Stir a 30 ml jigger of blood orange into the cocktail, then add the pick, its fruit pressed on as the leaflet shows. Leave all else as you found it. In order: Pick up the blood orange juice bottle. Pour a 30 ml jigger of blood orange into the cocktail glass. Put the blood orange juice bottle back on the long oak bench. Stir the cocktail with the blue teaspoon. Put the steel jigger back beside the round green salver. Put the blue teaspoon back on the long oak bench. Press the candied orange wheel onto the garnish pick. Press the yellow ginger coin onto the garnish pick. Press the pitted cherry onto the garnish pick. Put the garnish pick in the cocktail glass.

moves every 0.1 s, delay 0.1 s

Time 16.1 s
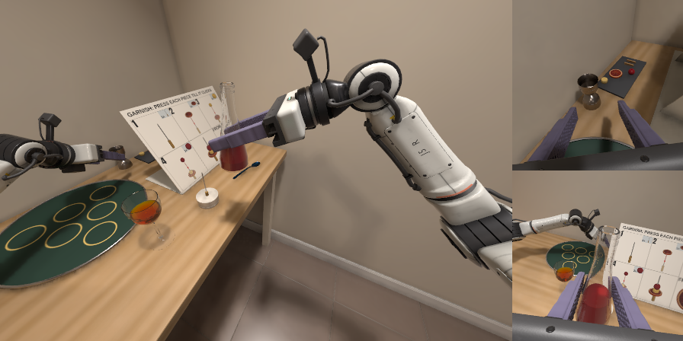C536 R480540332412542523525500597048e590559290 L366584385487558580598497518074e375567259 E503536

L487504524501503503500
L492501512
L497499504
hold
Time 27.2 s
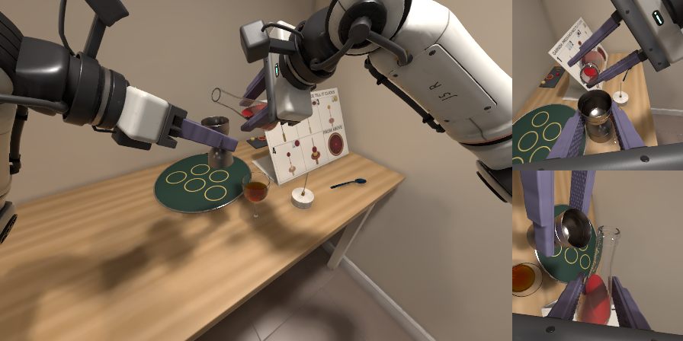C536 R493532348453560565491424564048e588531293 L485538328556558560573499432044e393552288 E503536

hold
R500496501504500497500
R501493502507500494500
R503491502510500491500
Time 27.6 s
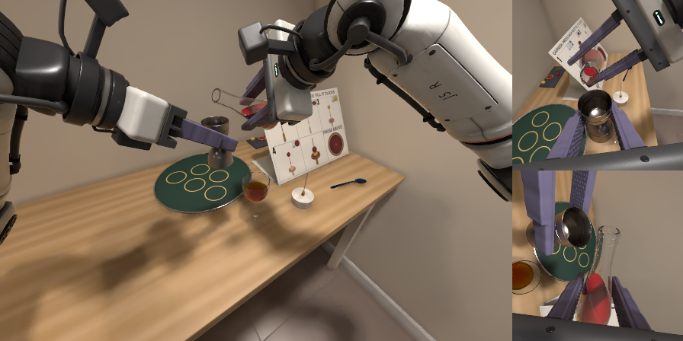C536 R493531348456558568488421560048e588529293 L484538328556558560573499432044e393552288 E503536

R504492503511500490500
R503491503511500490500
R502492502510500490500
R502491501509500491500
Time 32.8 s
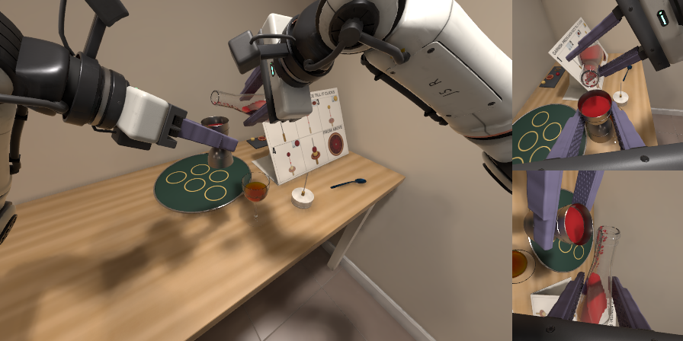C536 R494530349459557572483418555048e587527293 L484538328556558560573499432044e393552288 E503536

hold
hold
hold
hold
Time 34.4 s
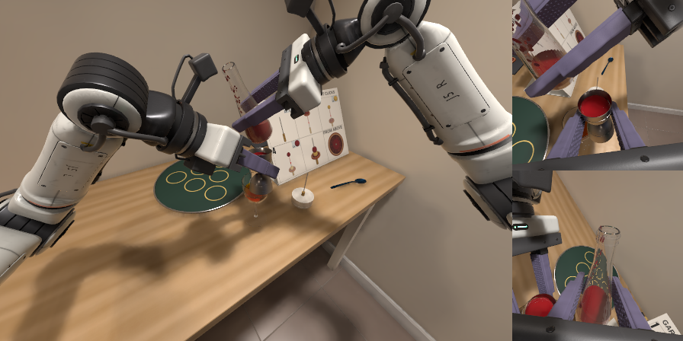C536 R491530343426557535516465592048e590541293 L505554326562565544569482430044e407559294 E503536

R514463478486497512500
R519461471490496509500
R522464466492496507500
R524473461492496506500
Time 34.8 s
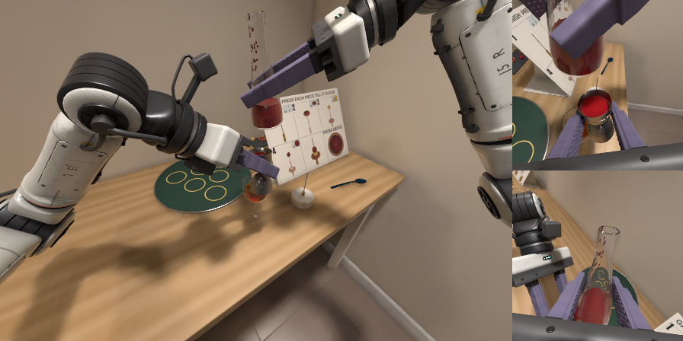C536 R498514331416550521515484598048e595539291 L505554326562565544569482430044e407559294 E503536

R526480457492496505500e519504490
R526488456493496505500
R525493458493496505500
R520497467494497504500
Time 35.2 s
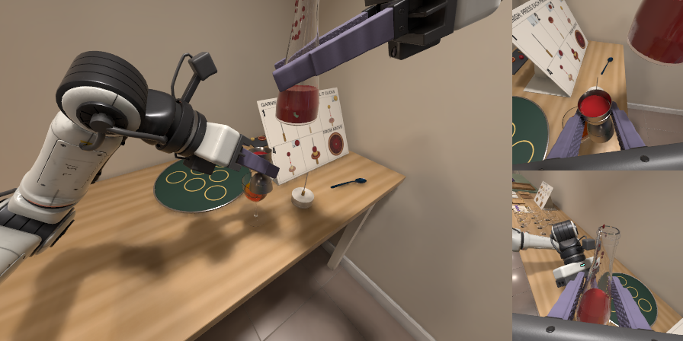C536 R510508313411544512511496599048e604541285 L505554326562565544569482430044e407559295 E503536

R513499477496498503500
R506500488
hold
hold
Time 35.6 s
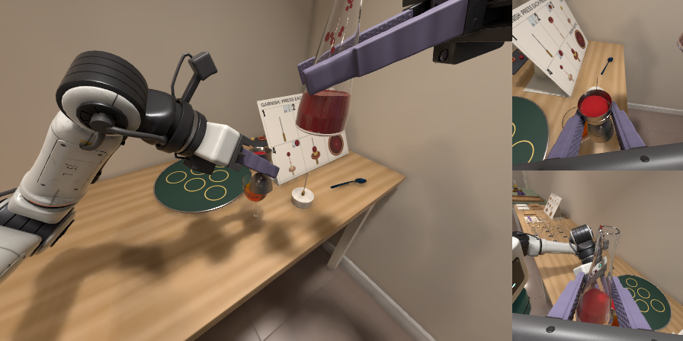C536 R513507307410542509510500600048e608544283 L505554326562565544569482430044e407559295 E503536

R499500500500499500500
hold
hold
hold
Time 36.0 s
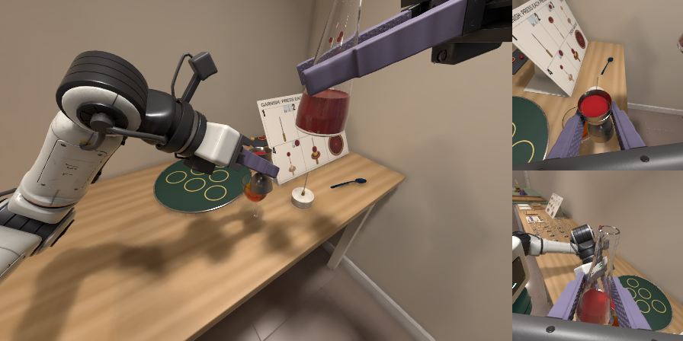C536 R513508307410542508509500600048e607544283 L505554326561565544569482430044e407559295 E503536

hold
hold
hold
L500500499499500500500
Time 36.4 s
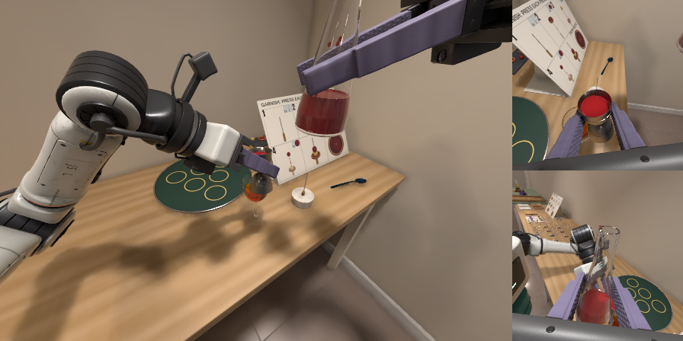C536 R513508307410542508509500600048e607544283 L505554326562565544569482430044e407559295 E503536

L500502498496500499500
L501505497491500497500
L501508495486500496500
L501509494482500495500
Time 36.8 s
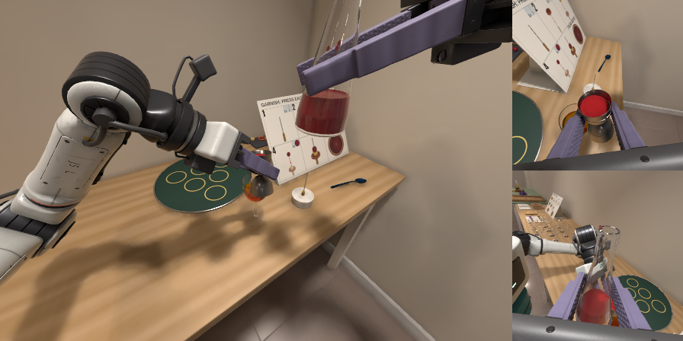C536 R513508307410542508509500600048e608544283 L506556325564568536569470434044e407560294 E503536

L502509493479500495500
L502508493478500495500
L502504494478500494500e509509500
L501502494477500494500
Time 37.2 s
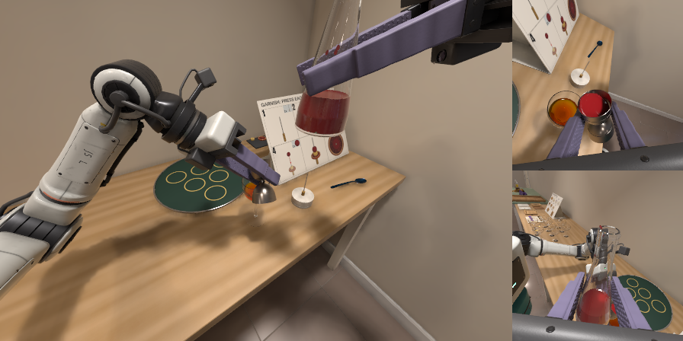C536 R513508307410542508509500600048e608544283 L506559322570570512565445448044e409564294 E503536

L501501495477500494500
L501500496478500494500
L501499498478499494500
L501499498478499494500
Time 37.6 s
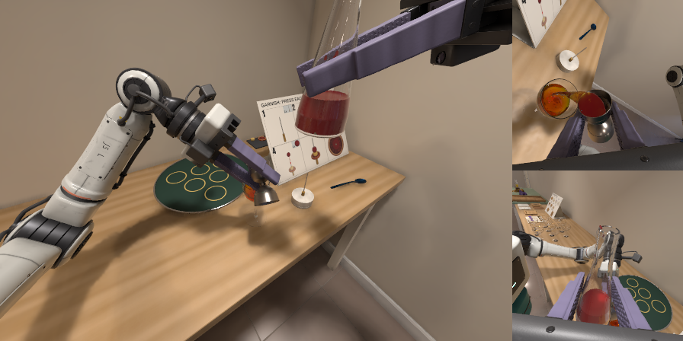C536 R513508307410542508509500600048e608544283 L507560320576564489559425471044e412568294 E503536

L500500499477500494500
L500499500477500494500
L500498501478500494500
L500498501478500495500
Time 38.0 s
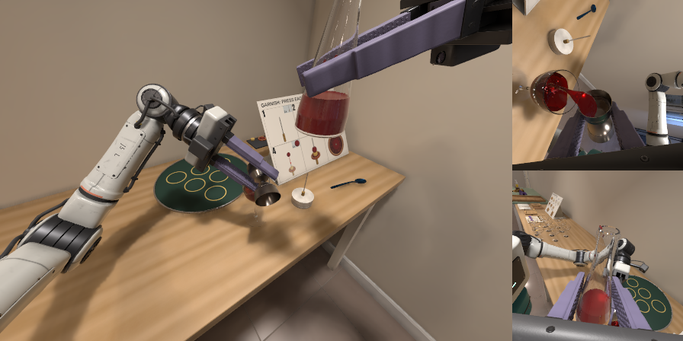C536 R513508307410542508509500600048e608544283 L507559320582549469551414499044e415571293 E503536

L499497502478500495500
L499496503478500494500
L499496503479500494500
L499496503481500495500
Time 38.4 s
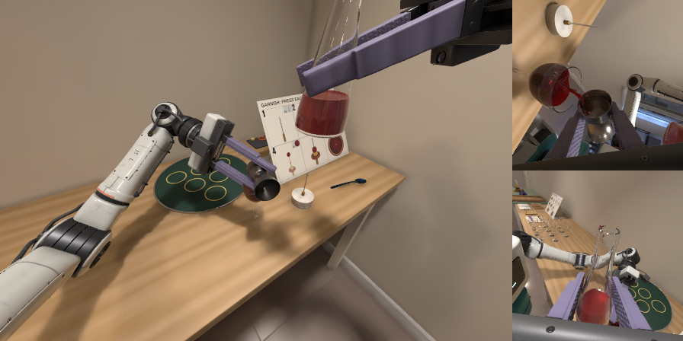C536 R513508307410542508509500600048e608544283 L506558321585529456544415528044e418574293 E503536

L500496503485500496500
L500497502490500497500
hold
L500499500499500500500
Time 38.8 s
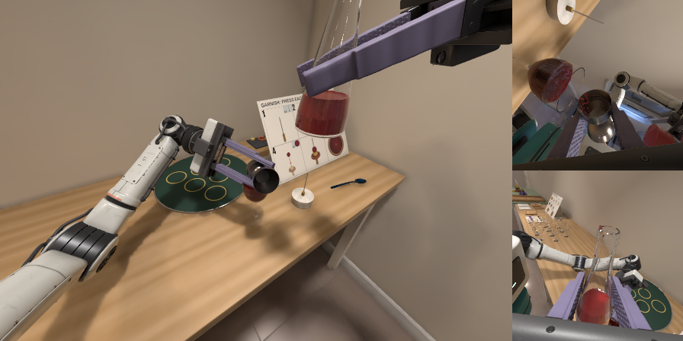C536 R513508307410542508509500600048e608544283 L506556322586518452540418541044e420576292 E503536

hold
L500500500
hold
hold
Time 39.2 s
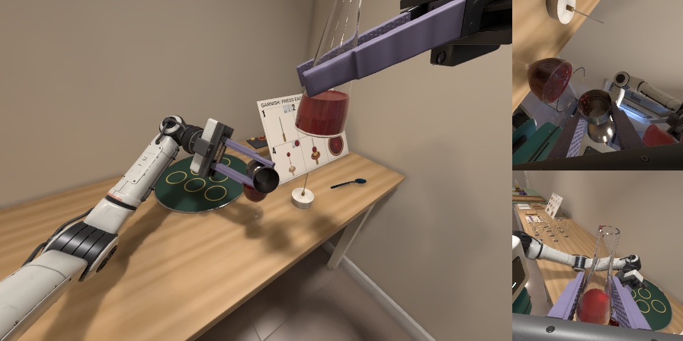C536 R513508307410542508509500600048e608544283 L506556322586518452540418541044e420576293 E503536

hold
hold
hold
hold
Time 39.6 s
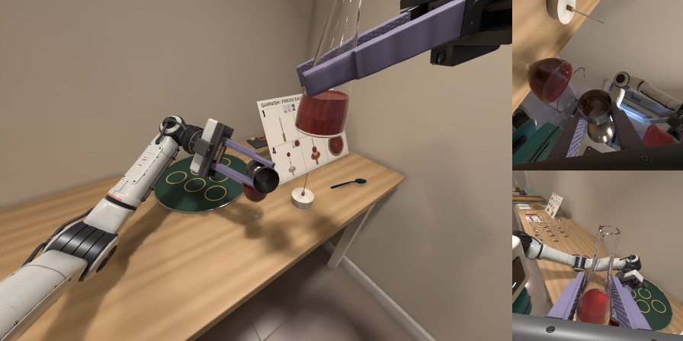C536 R513508307410542508509500600048e608544283 L506556322586518452540418541044e420576293 E503536

hold
hold
hold
L500501499504500501500e502501500
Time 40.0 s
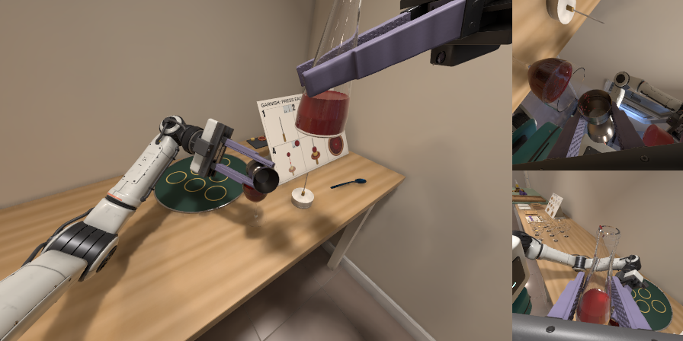C536 R513508307410542508509500600048e608544283 L506556322586518452540418541044e420576293 E503536

L501502498509500502500
L501503496515500504500
L501504496521500506500
L501505496525500507500
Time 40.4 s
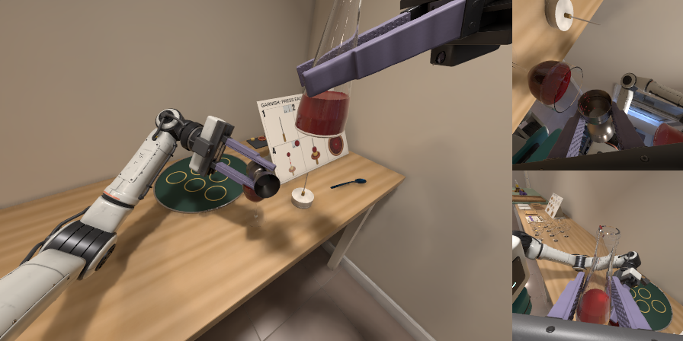C536 R513508307410542508509500600048e608544283 L507558321584533458545414523044e418574293 E503536

L501505497527500507500
L500503498527500507500
L500502499527500507500
L500501500528500507500
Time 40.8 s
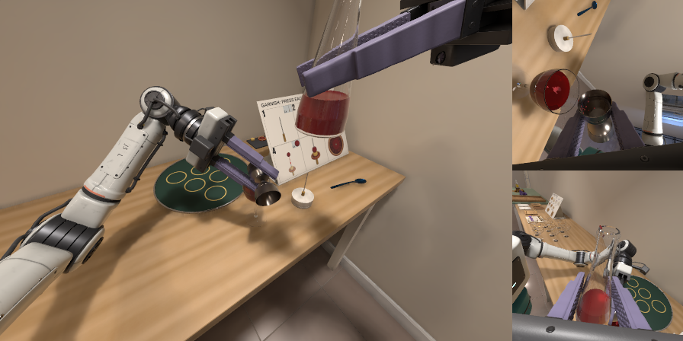C536 R513508307410542508509500600048e608544283 L507560320579556476555417488044e414569294 E503536

L499500501528500507500
L498499503527500507500e494492501
L499498504527500507500
L499495506527500507500
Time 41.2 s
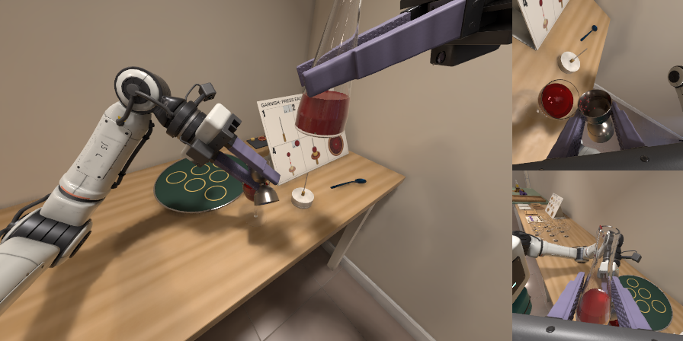C536 R513508307410542508509500600048e608544283 L507559321572569503563436456044e410565294 E503536

L498493507527500507500
L496490508528501507500
L492485509527500507500
L483476510524499507500
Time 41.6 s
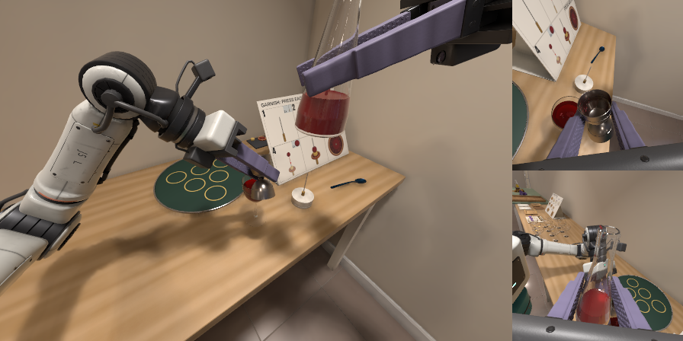C536 R513508307410542508509500600048e608544283 L505555325564569533569467435044e407560294 E503536

R499501500 L474468511521499506500
R492507498 L467463511514498504500
R483514496 L463461510508497502500
R473523495 L461461510506497502500
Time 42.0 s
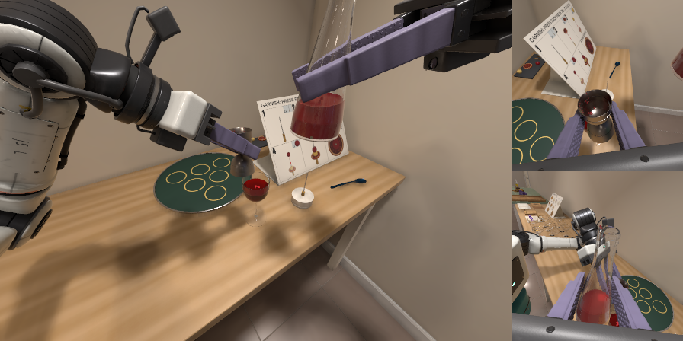C536 R509511306410542508509500600048e607546283 L491539329559564550572487432044e400551292 E503536

R466530494 L462461510505498502500
R462534493 L462461510505498502500
R462534492 L462460509505497501500
R461534492 L463461509505497501500
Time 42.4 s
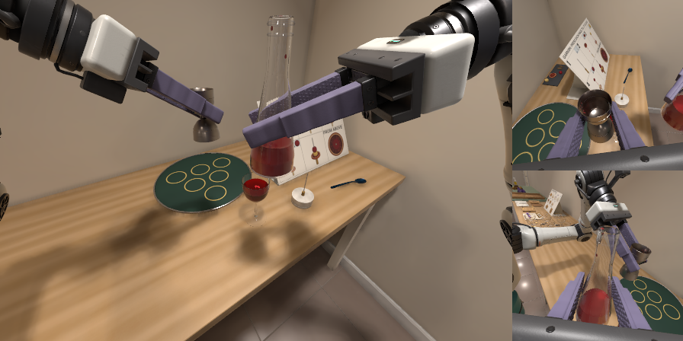C536 R494525303410542508509500600048e602553285 L474522333555561557575494434044e393542289 E503536

R461534492 L465464509505497502500e486478489
R461535492 L473472507504498501500e486481488
R461535492 L481481504503498501500e493487493
R461534492 L491491502
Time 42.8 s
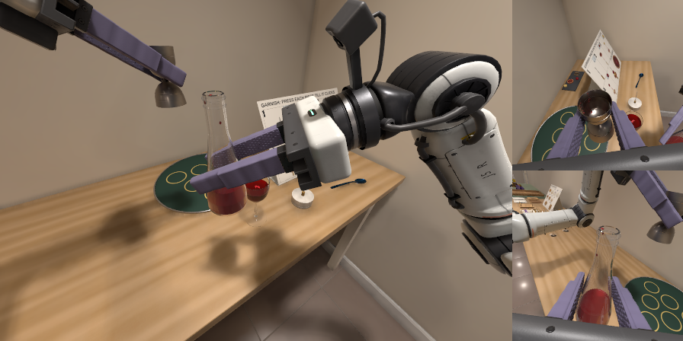C536 R476541300410542508509500600048e595560288 L462510336552559562577499436044e388534285 E503536

R461534493 L497497501
R461534493
R461535492
R461535492 L501500500
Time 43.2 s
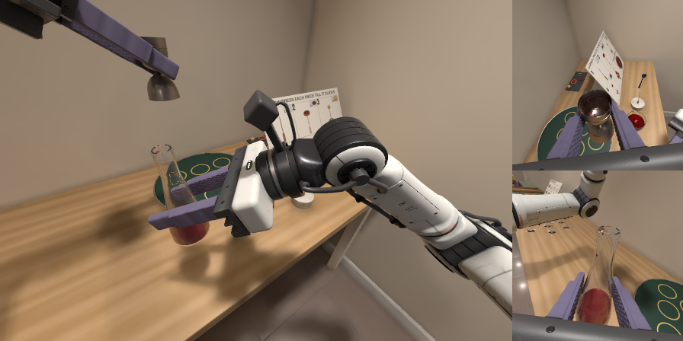C536 R459556296410542508508500600048e583568290 L461509336552559562577500436044e388534285 E503536

R461534493
R461534493
R462535493
R465535494
